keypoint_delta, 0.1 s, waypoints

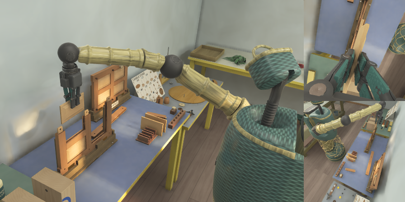R -307 598 1080, 1 100 2, 89 0 -45, 13. Base. Camera 995, 4 46 89, 100 -8 0

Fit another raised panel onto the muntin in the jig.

R500509500511500494488500506 B499500500
